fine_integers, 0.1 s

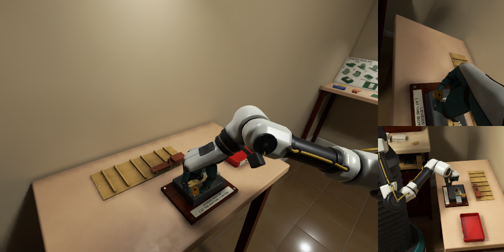R 387 -296 928, 2 1 -100, 87 49 3, 10, tips 15 29 124, 15 64 125, 6 45 63, -10 43 56, -22 41 51. Base. Camera 276 65 1313, 33 -82 -47, -90 -42 9
38697,-29567,92803,15825,26970,377,983,1507,2933,12359,1547,6371,12515,635,4459,6254,-1002,4265,5611,-2161,4132,5091,0,0,0

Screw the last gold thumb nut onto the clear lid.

38692,-29581,92865,16286,26684,370,0,1585,3910,12098,1719,5356,12217,632,4462,6246,-1052,4220,5659,-2123,4132,5092,-13,-6,-2
